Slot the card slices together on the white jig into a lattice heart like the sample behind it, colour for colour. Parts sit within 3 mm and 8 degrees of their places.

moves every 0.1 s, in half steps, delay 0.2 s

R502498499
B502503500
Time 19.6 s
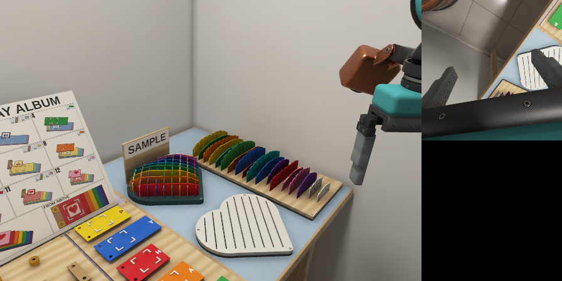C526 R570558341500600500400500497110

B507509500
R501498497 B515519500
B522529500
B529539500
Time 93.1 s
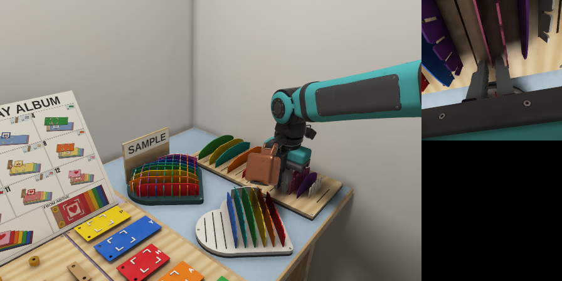C526 R554619423501600500576500435012

hold
hold
R502498499
hold
hold
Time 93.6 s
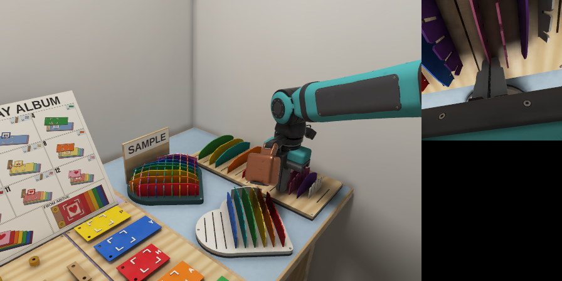C526 R554619423501600500576500435001

R502484499
R502466499
R501432497
R498406496501502502500
R486390491501510502500
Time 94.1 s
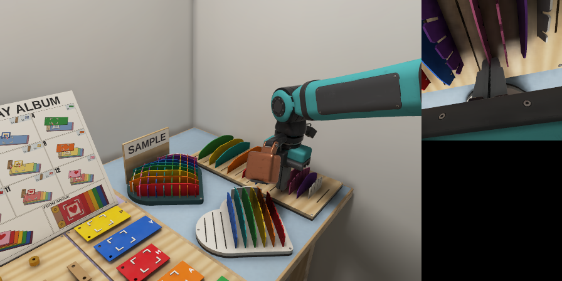C526 R554616423501600500576500435001

R470396486500518500500
R449430480500530500500
R430466474500540500500
R421494469500546500500
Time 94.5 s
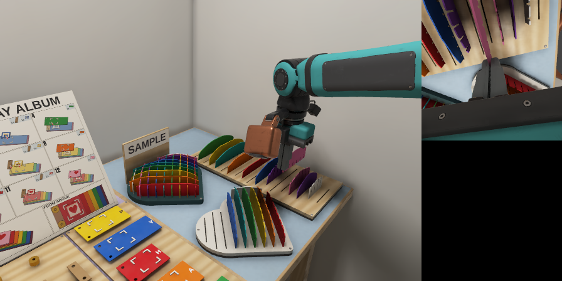C526 R551598421500600501571500430001

R417500467500546500500
R417500467501546502500
R417498467501546502500
R420500468501546502500
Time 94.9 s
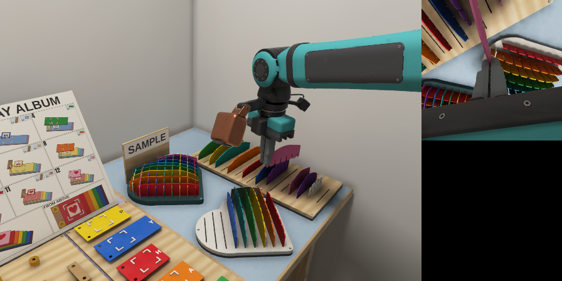C526 R537596417501600500549500413001

R420502468501546502500
R425514469501544502500
R434524474501538502500
R457534482499526503500
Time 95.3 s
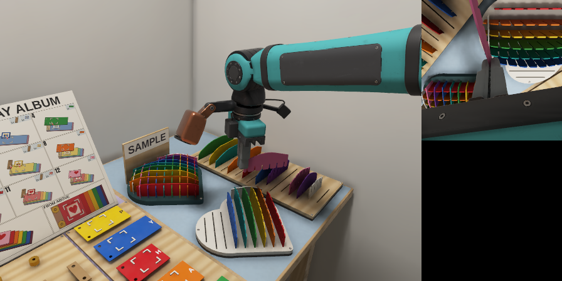C526 R520597410501600501519501402001

R479534491
R495522496
hold
R501500497
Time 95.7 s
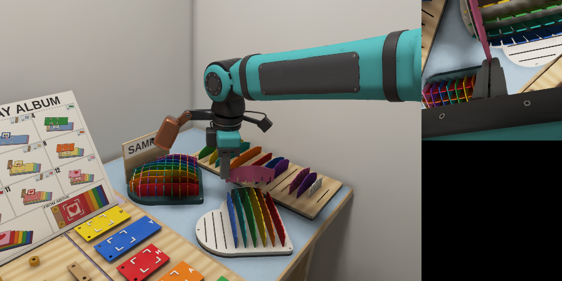C526 R514602408500600501507500400001

hold
hold
R504508498
R504522498499502498500
R504540498
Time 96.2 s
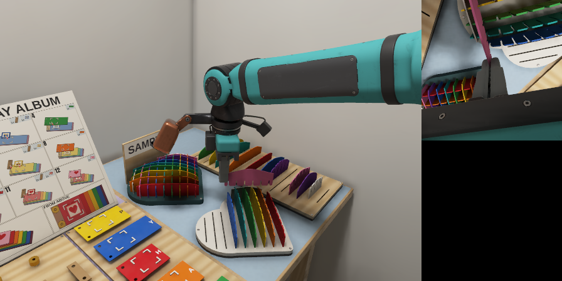C526 R514603408500600500507500400001

R502550499
R502548499
R504540498
R502530499
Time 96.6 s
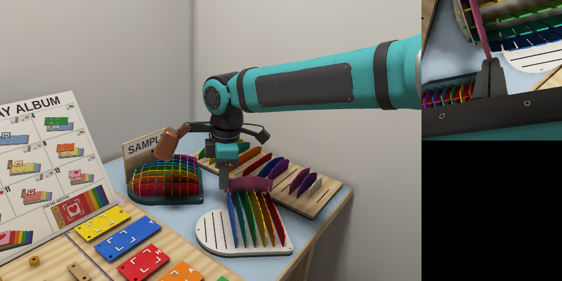C526 R514611408501600500506500400001

R501522497
R501514497
hold
hold
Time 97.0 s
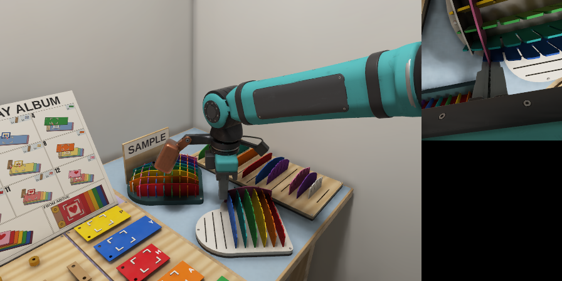C526 R514617408501600500506500400001

R502498499500500500511
hold
R502498499
hold
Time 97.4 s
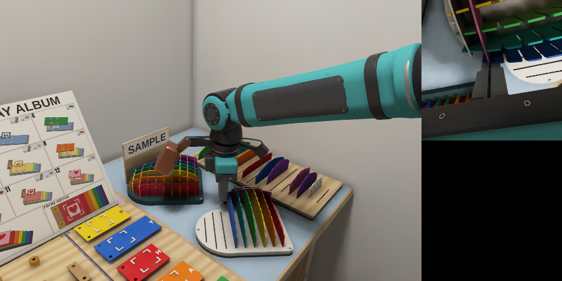C526 R514617408501600500506500400012

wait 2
R502484499
R501468497
R499438498
R502418499500498500500
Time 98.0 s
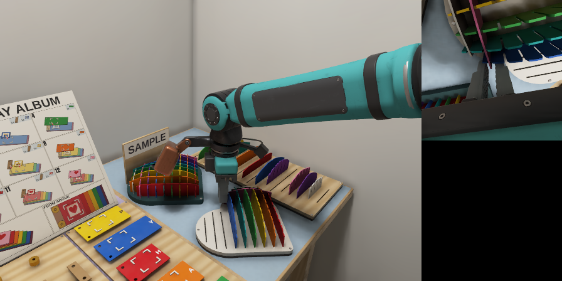C526 R514615408501600500506500400012

R522412502500488500500
R548426506500476500500
R577454509500464500500
R591480511500458500500
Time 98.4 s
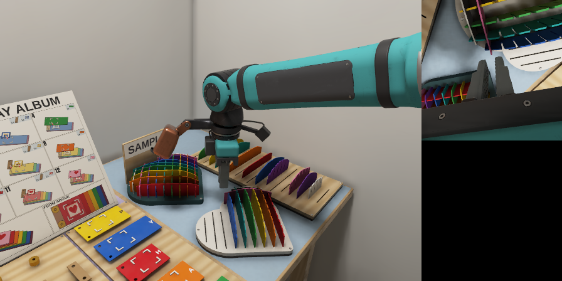C526 R516603409501600500510500401012

R599496511500456500500
R599500511500456500500
R599500511500456500500
R599500511500456500500
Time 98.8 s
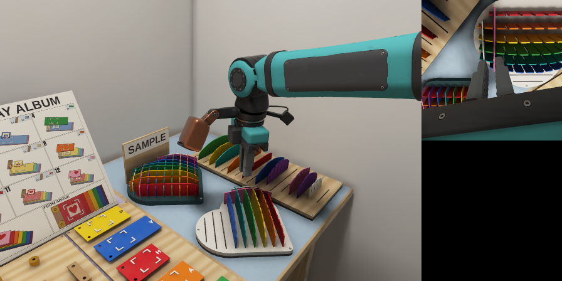C526 R532599411500600500535500406012

R600502513502456499500
R597502512502456499500
R592506512501458497500
R582510509499464498500
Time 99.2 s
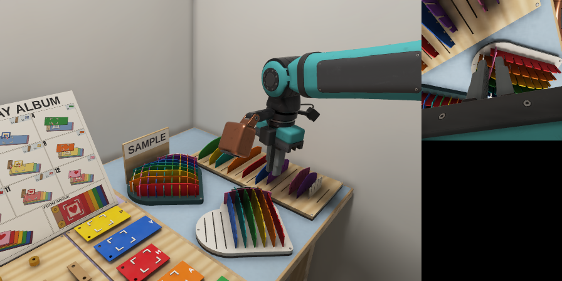C526 R551600413500600501562501422012

R557518506499476498500
R531524504500488500500
R512520501
hold
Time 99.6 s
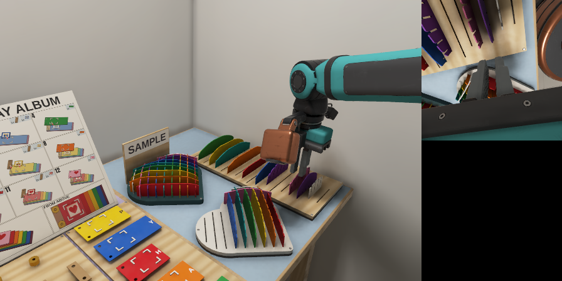C526 R562602415500600500575500434012

hold
hold
hold
hold
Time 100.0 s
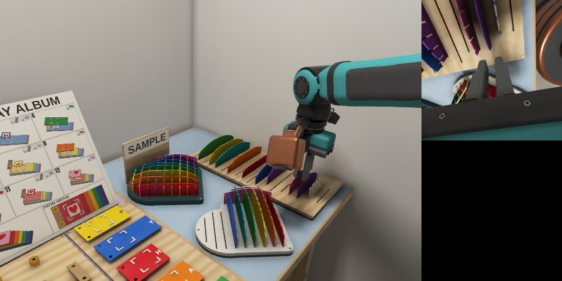C526 R563604415500600500575500434012

R499498498
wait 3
R502512499500498500500
R502530499
R502552499
R501562497
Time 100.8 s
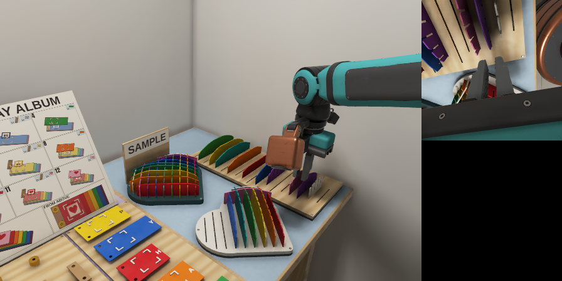C526 R563605415500600500576500435012

R499560498
R501548497
R502526499
R502510499
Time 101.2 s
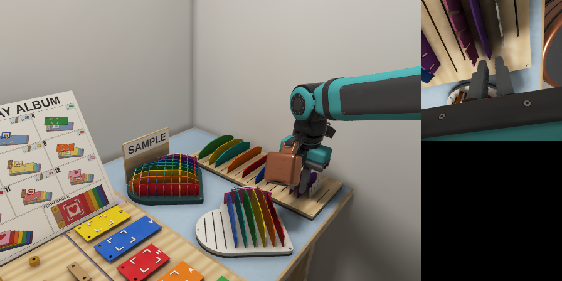C526 R562616415500600500576500435012

hold
hold
R501498497500500500488
hold
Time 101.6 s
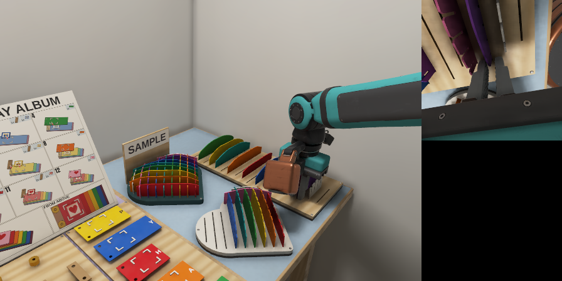C526 R562619415500600500576500435012

hold
hold
hold
hold
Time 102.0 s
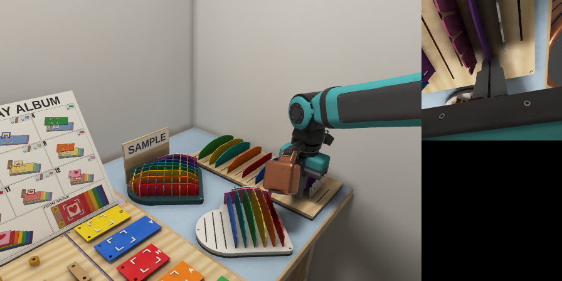C526 R562619415500600500576500435001

R502484499
R502466499
R502434499
R496408497500502500500
R483392493500508500500
R464396487500518500500
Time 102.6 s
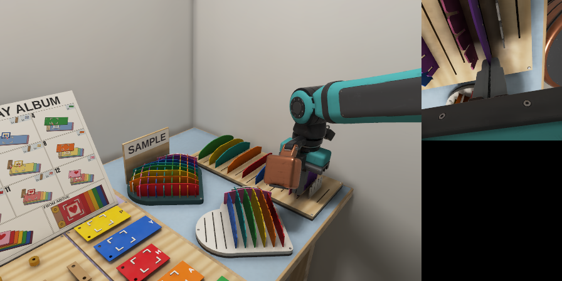C526 R563612415500600500576500435001

R439430483500530500500
R416466479500538500500
R404492476500544500500
R400500473500546500500
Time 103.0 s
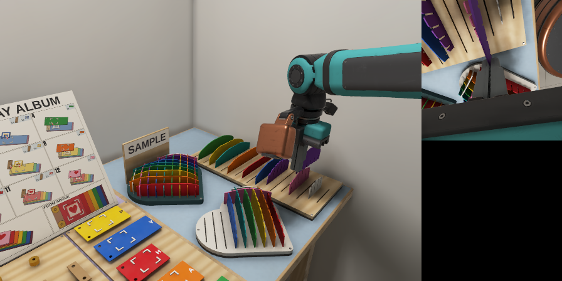C526 R555596413500600500567500426001

R402500473500546500500
R401502471500546500500
R400502473501546502500
R400502473499546503500
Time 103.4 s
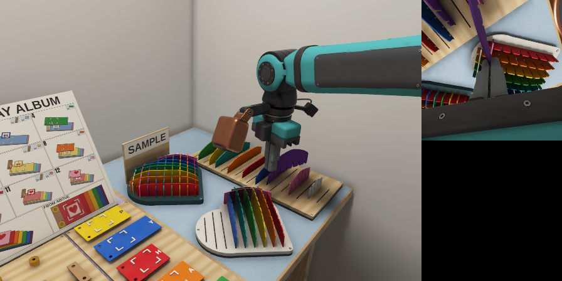C526 R538596409501600500544500410001

R407508474499544503500
R418518478499540503500
R444526484501528502500
R469530492
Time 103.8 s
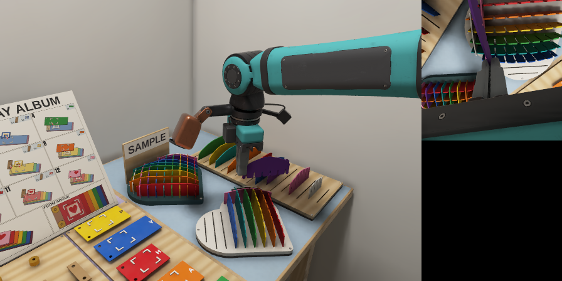C526 R520597405501600499517499401001

R491522496
hold
hold
hold
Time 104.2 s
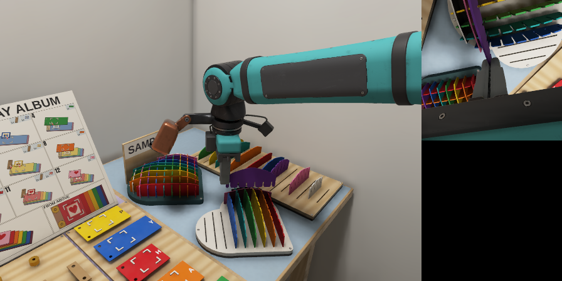C526 R514602403501600500508500400001

R502510499500502500500
R504524498
R504544498
R503556496
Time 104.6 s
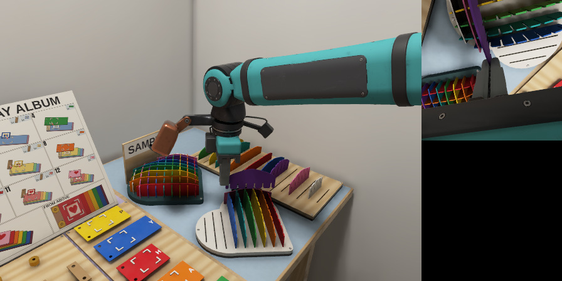C526 R514603403501600500507500400001

R501554497
R501544497
R502532499
R504524498
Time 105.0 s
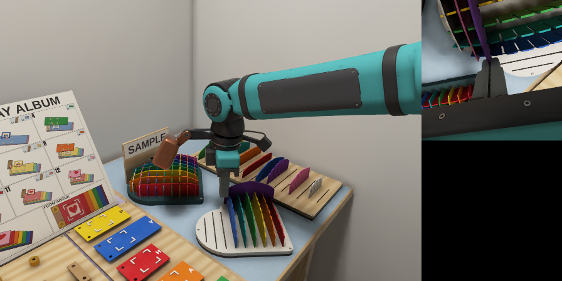C526 R514613403501600500507500400001

R504514498
hold
hold
R502500499502500499511
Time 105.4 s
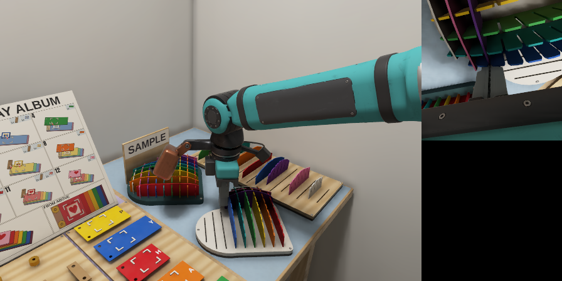C526 R515617403501600500507500400001

hold
R501498497
hold
hold
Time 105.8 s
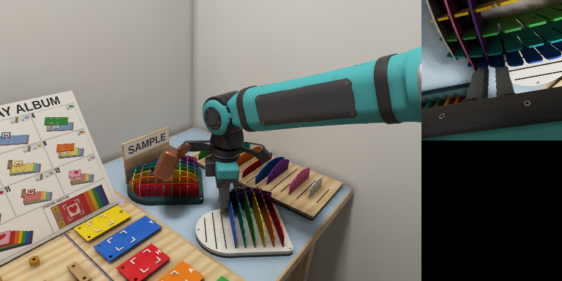C526 R515617403501600500507500400012

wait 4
R502496499
hold
hold
R502486499
R502468499
R499438498
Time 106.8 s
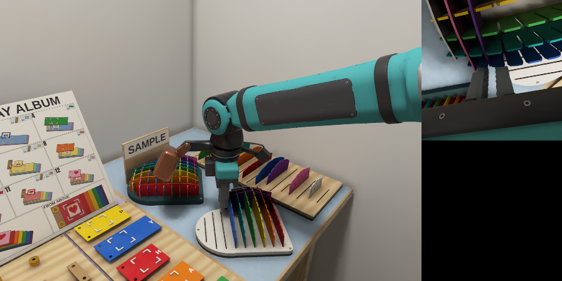C526 R515617403501600500507500400012

R503416501500498500500
R517412516500488500500
R539426536500476500500
R561454556498466501500
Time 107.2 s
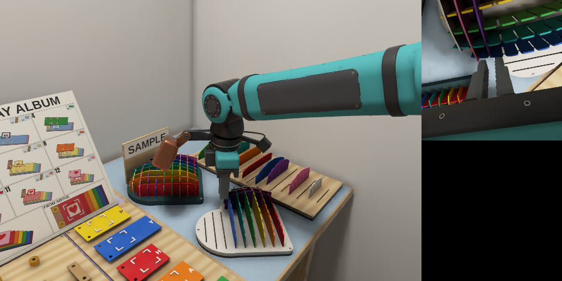C526 R514606403501600500508500400012

R574480567498460501500
R581496573500456500500
R581502573502456499500
R583500572502456499500
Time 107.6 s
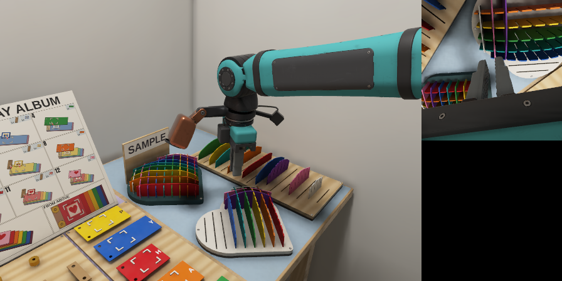C526 R525599413500600500528500404012

R583500572500456500500
R584500573500456500500
R581502573500456500500
R577506568501458497500
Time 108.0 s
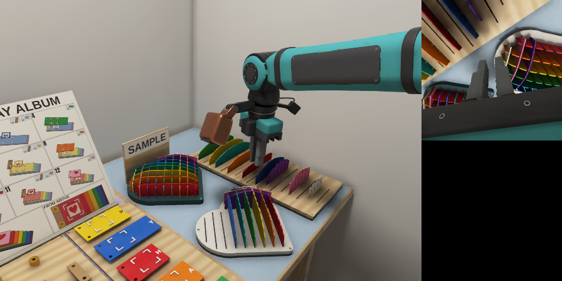C526 R539599426500600500554500416012

R567512559501462497500
R546520541501474497500
R526524520
R510518506
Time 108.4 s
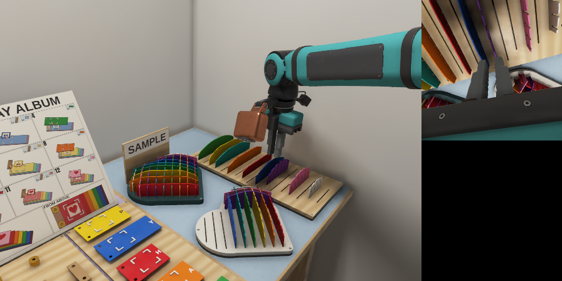C526 R552601438500600500573500432012

hold
hold
R501498497
hold
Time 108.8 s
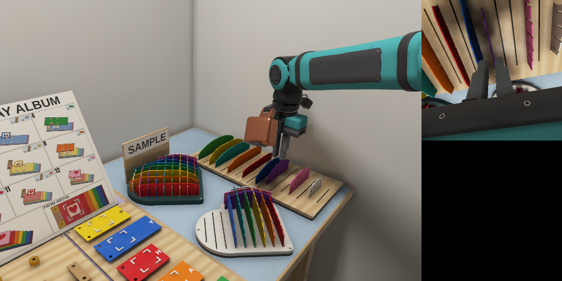C526 R554604440501600500575499434012

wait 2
R502504499
R502514499501498502500
R502528499
R502534499
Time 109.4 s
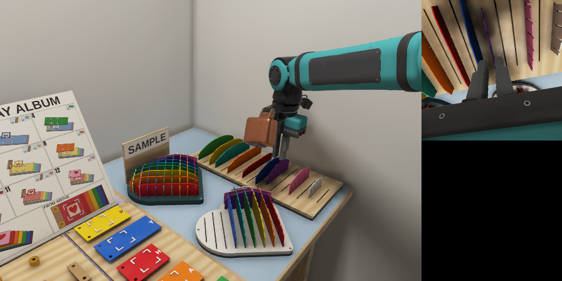C526 R554605440501600500575500434012

R502532499
R502524499
R501514497
hold
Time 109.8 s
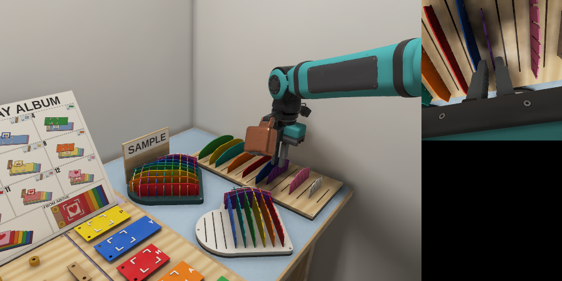C526 R554611440500600500576500435012

hold
hold
R502496499500500500488
hold
hold
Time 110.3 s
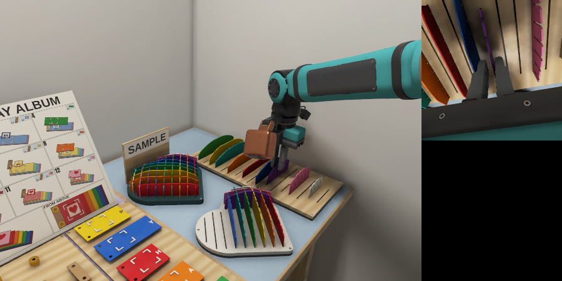C526 R554612440500600500576500435012

hold
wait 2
R502486499
R502470499
R502438499
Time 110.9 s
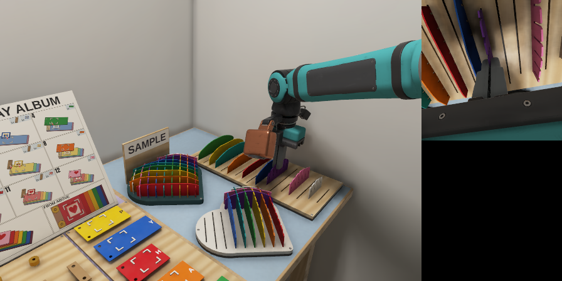C526 R554612440500600500576500435001

R500412496
R493392486500496500500
R481392469502490499500
R462422441504478498500
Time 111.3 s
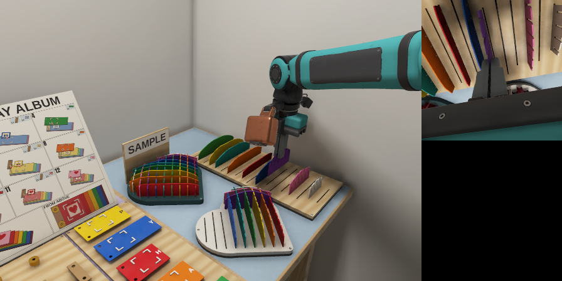C526 R554599440500600500576500435001

R445458413504466498500
R433488395504460498500
R431496390504458498500
R429498391504458500500
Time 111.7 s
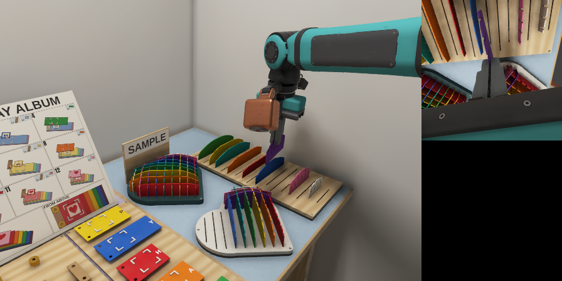C526 R545589427501600503586500450001

R429500391504458500500
R429500391504458500500
R429500391504458500500
R429500391504458500500
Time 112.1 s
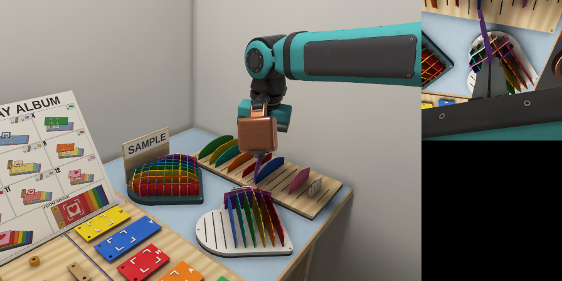C526 R532589408501600506596500473001

R430504392504458498500
R437524402504464498500
R448548419502470499500
R468574447501480502500
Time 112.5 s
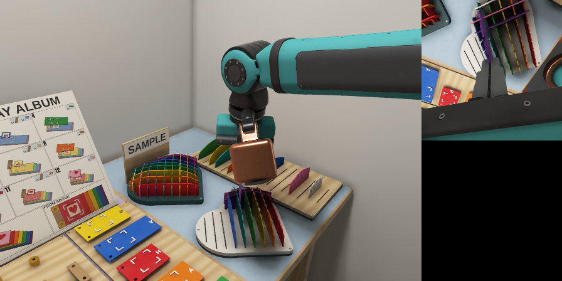C526 R519590389501600510600499498001

R484584474
R496574493
R501552497
R501524497
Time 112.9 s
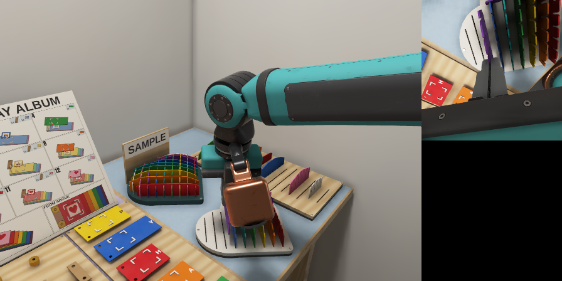C526 R515604383500599510600500507001

hold
R502500499
hold
hold
R501502497502500499500
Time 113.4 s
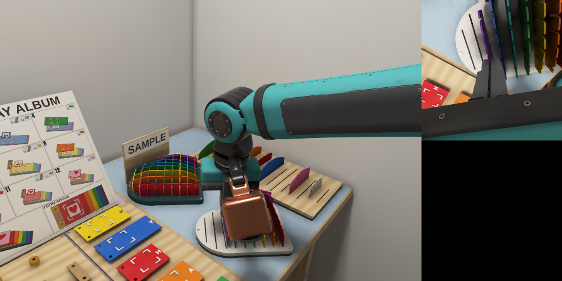C526 R515608383499599510600500507001

R499508498
R496508497
R497504499
hold
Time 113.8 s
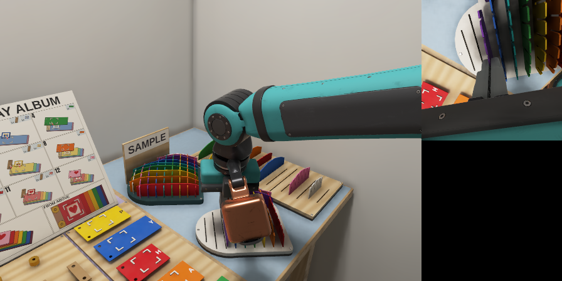C526 R515609383500599511600499507001

R504502500
R504502498
R501502497
R501504497497500499500
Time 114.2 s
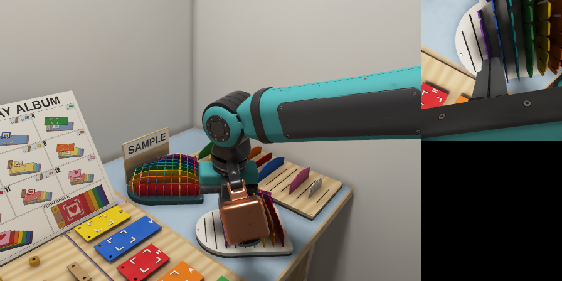C526 R514609383500599511600500507001

R502506499495500498500
R503510501487500498500
R502510504483500498500
R502508504484500499500
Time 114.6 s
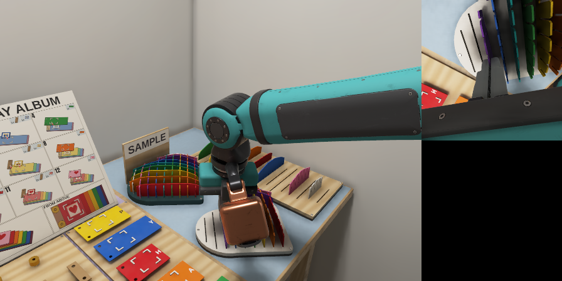C526 R514611383500600508600499507001

R501502502
hold
hold
R502498499500500500511
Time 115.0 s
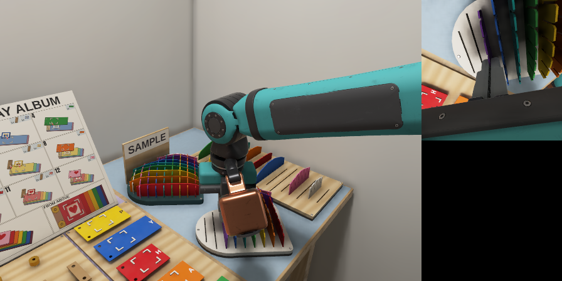C526 R514612383501600500600499507001

hold
hold
hold
hold
